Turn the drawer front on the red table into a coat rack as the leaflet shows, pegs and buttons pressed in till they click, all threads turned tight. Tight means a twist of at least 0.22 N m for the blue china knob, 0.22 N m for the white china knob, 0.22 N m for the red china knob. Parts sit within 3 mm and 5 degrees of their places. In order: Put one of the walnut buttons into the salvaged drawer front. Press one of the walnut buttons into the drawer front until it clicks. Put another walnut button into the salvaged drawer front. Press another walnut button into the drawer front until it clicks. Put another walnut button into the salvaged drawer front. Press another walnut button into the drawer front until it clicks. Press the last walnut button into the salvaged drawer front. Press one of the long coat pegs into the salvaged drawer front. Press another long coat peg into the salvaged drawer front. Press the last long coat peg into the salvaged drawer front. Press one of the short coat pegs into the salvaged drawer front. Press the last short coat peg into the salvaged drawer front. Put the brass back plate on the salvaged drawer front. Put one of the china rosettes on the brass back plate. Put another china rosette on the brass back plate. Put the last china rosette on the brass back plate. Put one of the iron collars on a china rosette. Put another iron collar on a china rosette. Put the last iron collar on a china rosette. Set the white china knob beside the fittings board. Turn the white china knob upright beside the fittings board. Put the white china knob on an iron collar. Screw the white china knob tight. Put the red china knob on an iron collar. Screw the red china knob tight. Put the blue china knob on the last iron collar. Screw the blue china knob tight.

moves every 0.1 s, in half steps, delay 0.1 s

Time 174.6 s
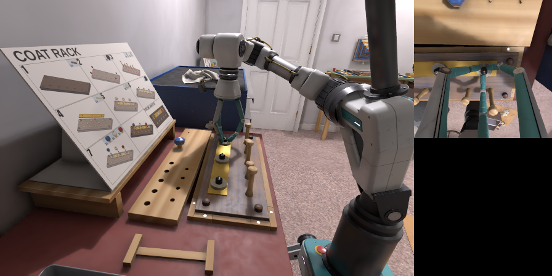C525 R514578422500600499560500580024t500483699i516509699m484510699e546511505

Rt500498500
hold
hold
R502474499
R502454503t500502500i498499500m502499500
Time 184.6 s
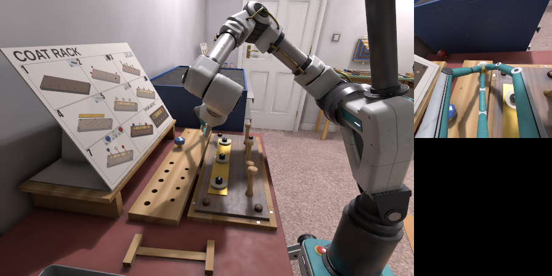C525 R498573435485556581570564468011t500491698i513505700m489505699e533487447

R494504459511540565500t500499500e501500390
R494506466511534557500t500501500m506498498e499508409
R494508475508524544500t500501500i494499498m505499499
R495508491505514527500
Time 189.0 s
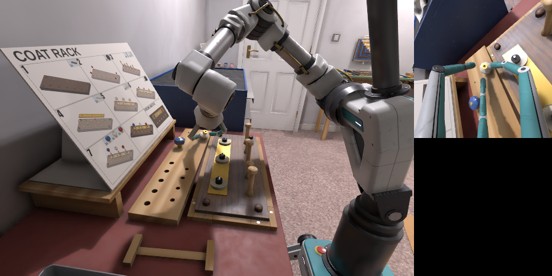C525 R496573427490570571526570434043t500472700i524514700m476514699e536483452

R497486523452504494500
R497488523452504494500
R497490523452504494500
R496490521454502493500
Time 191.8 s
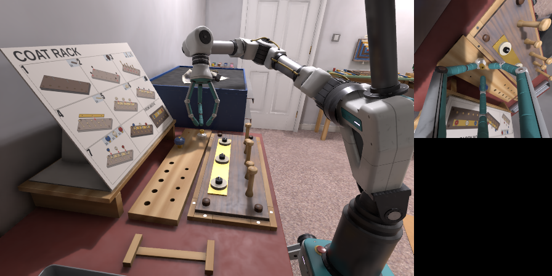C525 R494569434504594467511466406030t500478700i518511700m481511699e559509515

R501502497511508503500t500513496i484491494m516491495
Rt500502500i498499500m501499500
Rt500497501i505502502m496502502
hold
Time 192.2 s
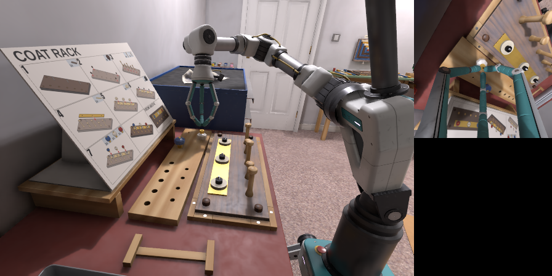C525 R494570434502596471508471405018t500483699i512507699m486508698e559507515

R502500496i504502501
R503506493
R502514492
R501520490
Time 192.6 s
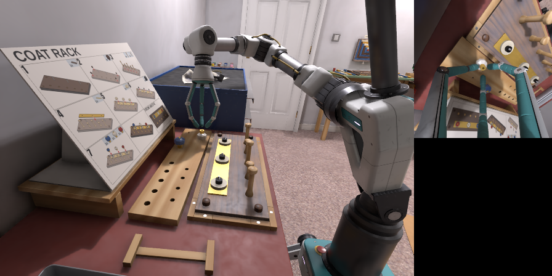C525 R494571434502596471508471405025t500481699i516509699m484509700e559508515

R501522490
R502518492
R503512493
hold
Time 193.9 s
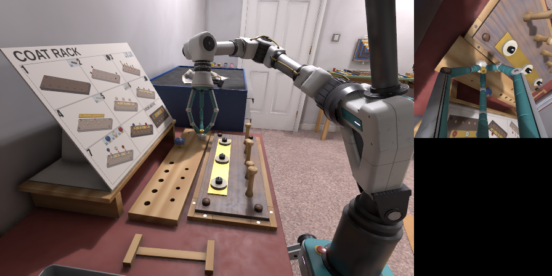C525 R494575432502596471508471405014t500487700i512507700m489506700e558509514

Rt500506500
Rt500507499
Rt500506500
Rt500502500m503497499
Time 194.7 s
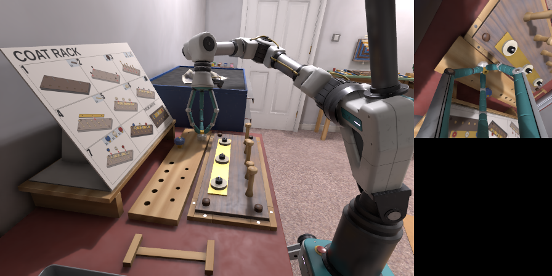C525 R494575432502596471508471405009t500494699i513507699m490506699e558509514

Ri490496497
hold
Rt500504499
hold
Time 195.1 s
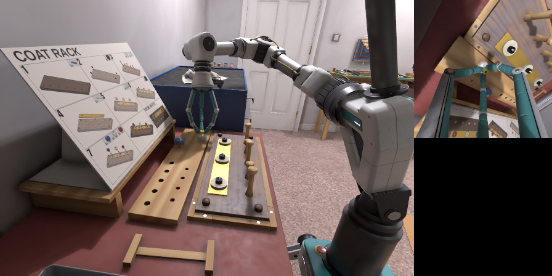C525 R494575432502596471508471405009t500494699i513507699m490507699e558509514

hold
R502496492512500500500
R502496485523500500500i489497497m511497497
R503494475534500503500
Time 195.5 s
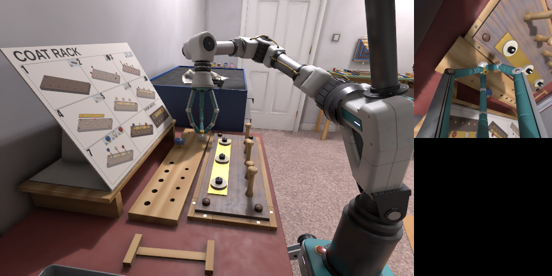C525 R494575432502597474508474404009t500494699i513507699m490507699e557509514

R504496472542500503500
R505500469549500503500e455434413
R504502467553500503500e449434395
R503504463556500504500e449432377
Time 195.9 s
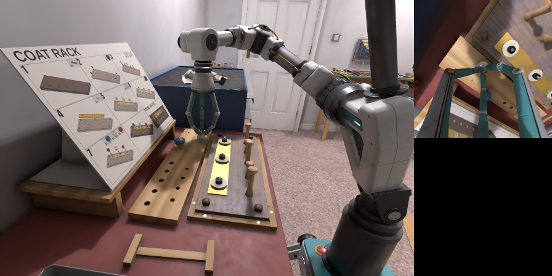C525 R495575429500600504509504400009t500494699i513507699m490507700e548495497

R503506463559500504500e447444366
R503510463561500505500e450452355
R502512464561500505500t500503499i489497496
R503516466561500505500
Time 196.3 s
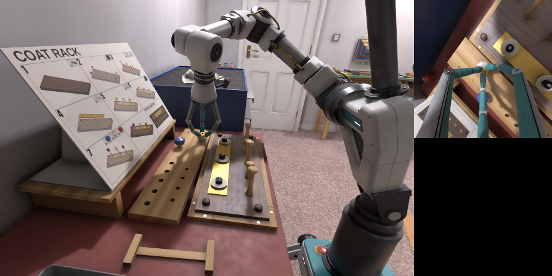C525 R495575425497592540508540409009t500493699i513506699m490506700e540485471

R503520466561500505500
R503524470559500504500
R502526473556500504500
R501528478551500504500
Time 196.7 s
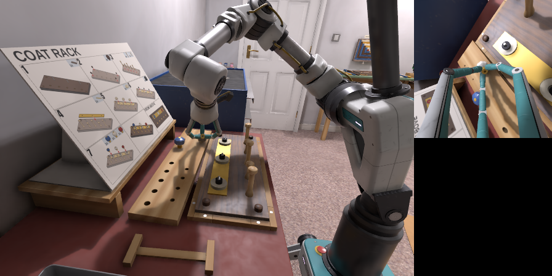C525 R495576422495571570506570429009t500492699i513505699m490505699e534485443

R501528483547500504500
R502528487542500503500
R502526492533498501500
R501520497522498501500
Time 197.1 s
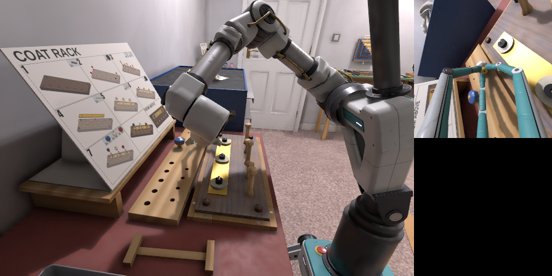C525 R495577419493551586504586449010t500491699i513505699m490504699e532490427

hold
R500510507500500500500i488500497m510500497
hold
hold
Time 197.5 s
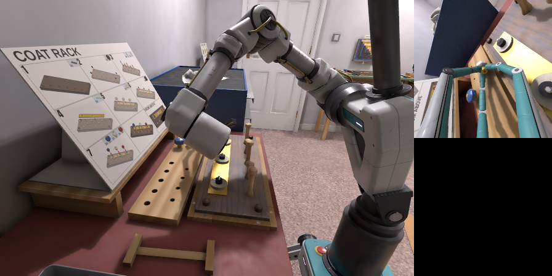C525 R495578419493544589503590456010t500491699i513505699m490504699e532493420

R501508502t500503500i494500499m505500499
R501508497t500499500i500500499m501500500
Ri501500500m499501500
Rt500498500i501501500m499501500
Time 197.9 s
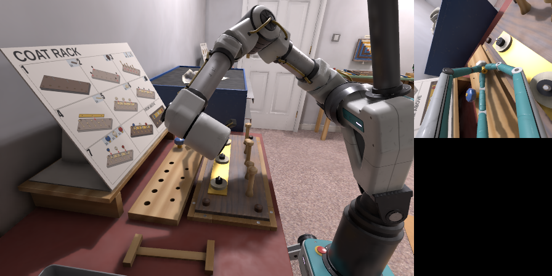C525 R495578418493545589504589455013t500489699i514505699m489504700e532494420

Rt500499500i501502500m498502500
Rt500498500i502502500m498502500
Rt500492500i505504500m495504500
Rt500491500i503503500
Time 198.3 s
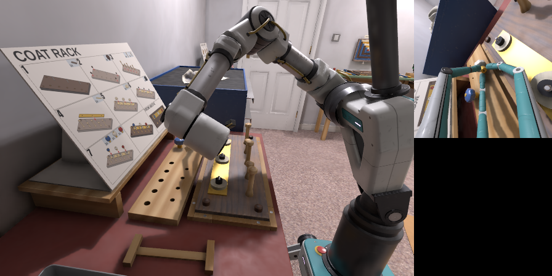C525 R495579418493545589504589455017t500487699i516507699m486506700e531493420

R503498498i500502500
Rt500499500
hold
R503494489
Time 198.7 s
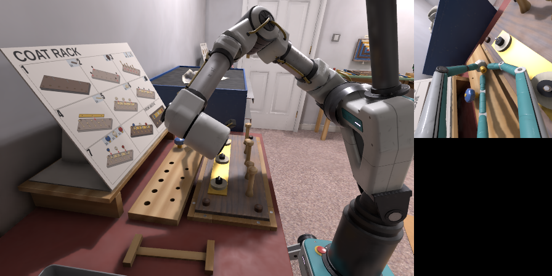C525 R495579418493546589504589455027t500480699i517509699m483509700e531493420

R504486472
R503478463
R504478467
R502482485496500500500t500494500i505504500m495504499
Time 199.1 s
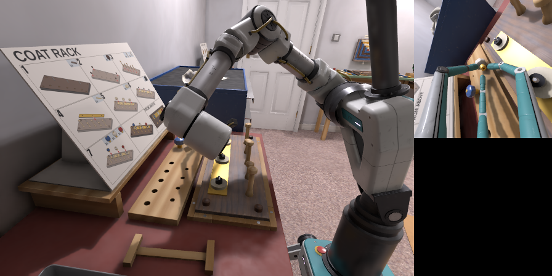C525 R496576413493546589504589454026t500480699i517509699m483509700e533493417

R501486502488500500500t500491500i508505500m493505499
R500484512477500497500t500493500m494504500
R501484518466500497500
R501484521458500497500
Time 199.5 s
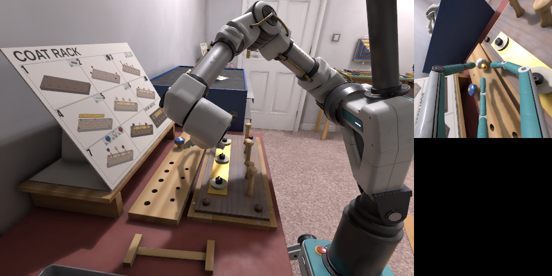C525 R496574414493556583505583444043t500472699i525514699m476514700e533489425

R502484522454500497500
R500484523453500496500
R500486523453500496500e516484619
R500486523453500496500
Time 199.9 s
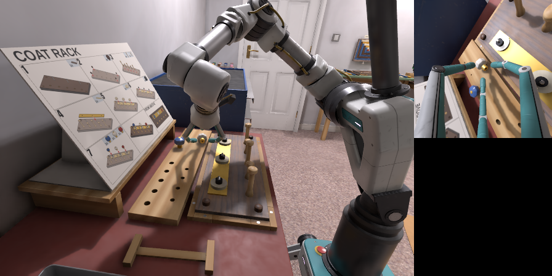C525 R496573417495577563507564423044t500472699i525514699m476514700e535484446

R500488523456500496500
R499488522454502497500
R499488522454502497500
R499488522454500497500
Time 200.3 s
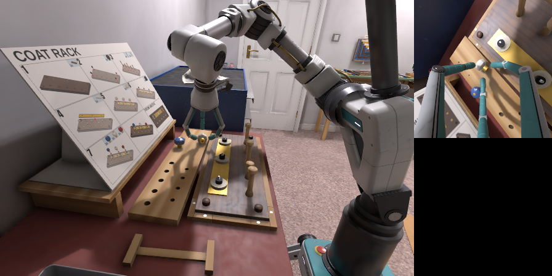C525 R495573419496591542508542410044t500472699i525514699m476514700e538484462

R500490523455500495500
R500492523453500496500
R499492526453500496500
R501492525454500497500
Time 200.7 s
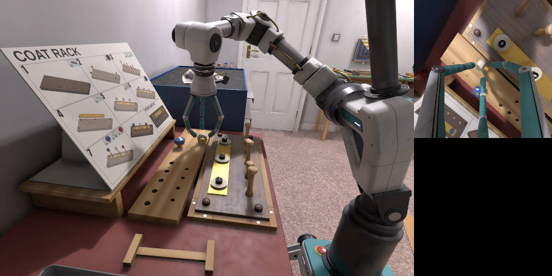C525 R495572422499599515509515401044t500472699i525514699m476514700e543489483

R501492525456500496500
R500494523454500497500
R498494524454500497500
R500494523454500497500
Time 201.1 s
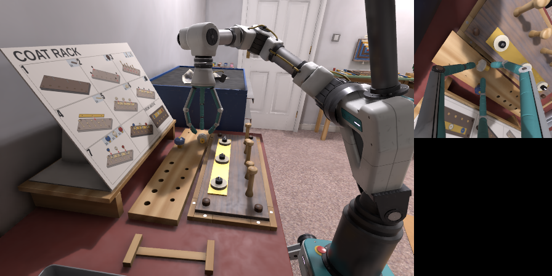C525 R495571425501598483509483402044t500472699i525514699m476514700e552502506

R500496523454500497500
R501498521458500497500e538564559
R500500519466500497500e531552544
R501502509477500497500
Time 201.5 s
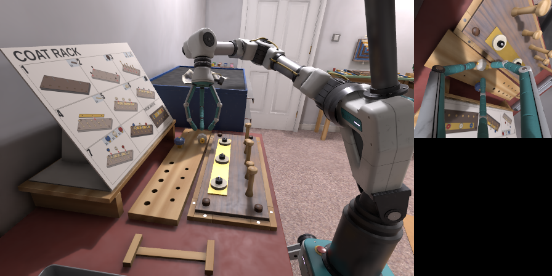C525 R495570428504591458508458410044t500472699i525514699m476514700e559513517

R502506499
R501508495496500500500
hold
R502500496
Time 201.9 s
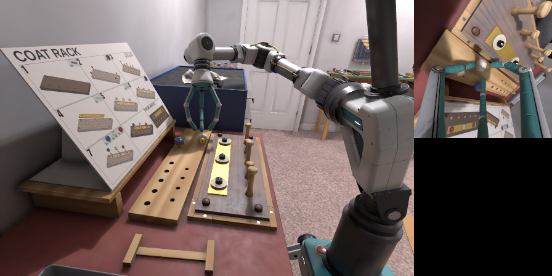C525 R495571428504588453508453412044t500472699i525514699m476514700e560516519

hold
hold
hold
R501506495500502500500
R502512492
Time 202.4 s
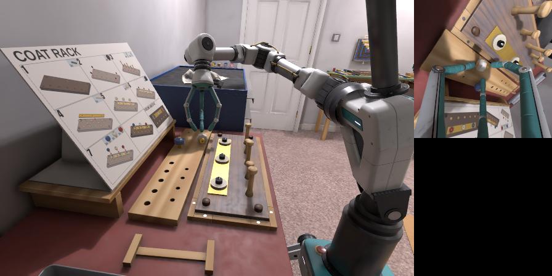C525 R495572428504588453508453412044t500472699i525514699m476514700e560516519

R503518489
R503520489502502499500
R503520489
R502518487
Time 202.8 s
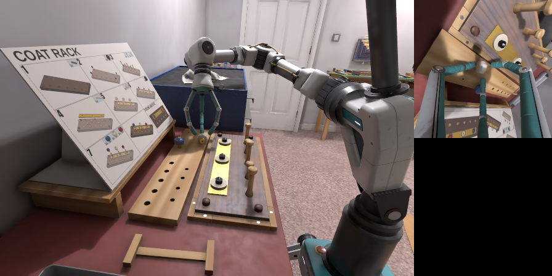C525 R495576426504589454506453412044t500472699i525514699m476514700e559517518

R503514489
R502510492
hold
R502500496
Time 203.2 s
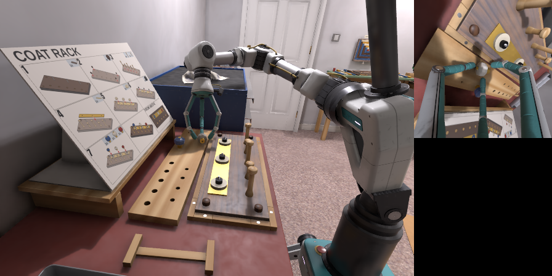C525 R495578425504589454506454412044t500472699i525514699m476514700e559518518

R502498496
Rt500504500i496498500m505497500
hold
Rt500504500m505497500
Rt500504500i496498500m505497500
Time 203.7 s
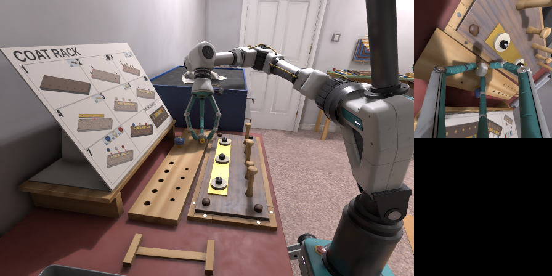C525 R495578425504589454506454412035t500476699i521512699m481511700e559518518

Rt500504500m505497500
Rt500499500i496498500m505497500
Rt500499500i496498500m500500499
Ri496498500
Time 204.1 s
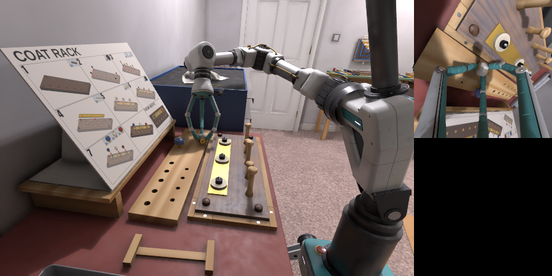C525 R495578425504589454506454412030t500476699i518510699m484510700e559518518

Rt500501500i500499500m503498499
Rt500505499i495496498m509495498
Rt500506498i494496497m510494497
Ri493496498m507495498
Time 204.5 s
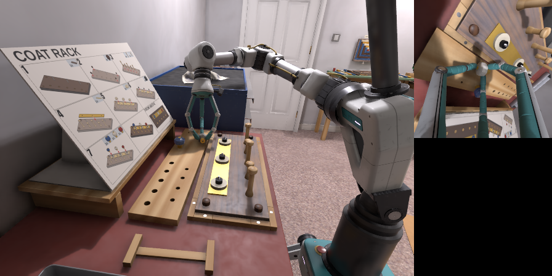C525 R495578425504589454506454412026t500477699i516509699m485509699e559518518

hold
Rt500506499m507495498
hold
Ri493496498
Rm508494497
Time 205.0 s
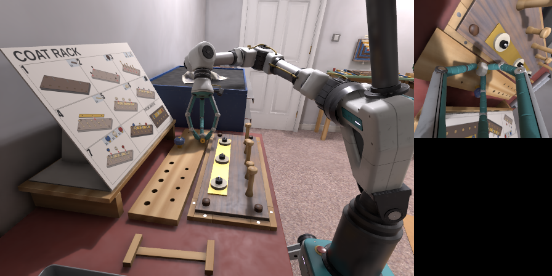C525 R495578425504589454506454412026t500478699i516510699m485509699e559518518

hold
R502494499i493495497
R502488503t500506498m508493497
R500484504503500501500t500507498
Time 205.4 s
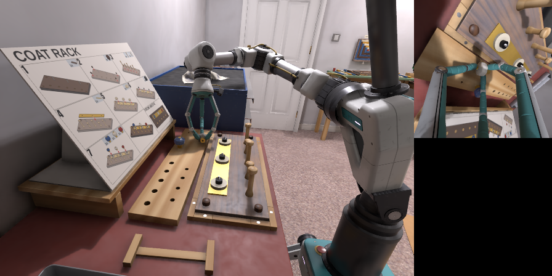C525 R495578425504589454506454412026t500477699i515509699m485509699e559518518

R501484502511500503500i493496498m509494497
R502486496523498503500
R502488492535498504500t500508498
R503490489543498505500i493495498
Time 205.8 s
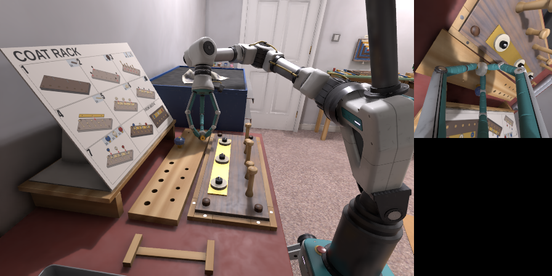C525 R495576426502593464507464407025t500477699i515509699m486508699e556512515

R502490487546500507500m509494497e464432436
R502490487546498507500e464430428
R501492486548498506500
R501494483548498506500
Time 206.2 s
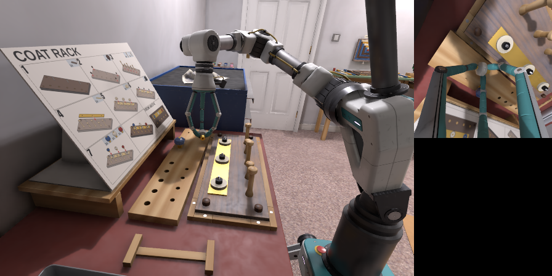C525 R495575426499600491509492401025t500477699i516509699m486508699e550500502

R501496483547498504500
R501496483545498505500
R502498485545498505500
R504500484546500507500
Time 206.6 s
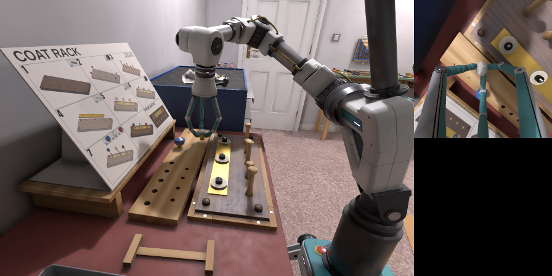C525 R494575425495598520510520403025t500477699i516509699m486508699e544490486

R503500482548500506500
R501500483548498506500
R501502483547498504500m509493497
R502502485547498504500e477484388
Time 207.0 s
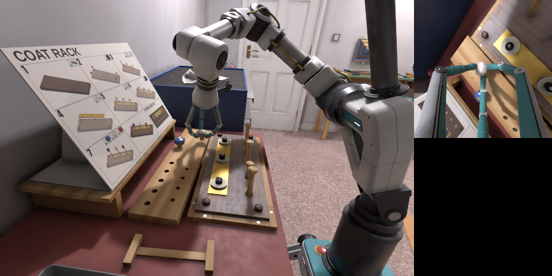C525 R494575424492588547510548413025t500477699i516509699m486508699e539484466

R502504485545498505500
R502504485545498505500
R501504486545498505500
R502506487547500504500
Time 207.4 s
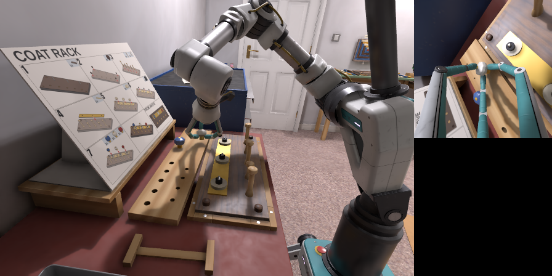C525 R494575423489571569509570429025t500477699i516509699m486508699e536483446

R502506487547500504500
R503506489543498505500
R500506493535498504500
R502504499523498503500
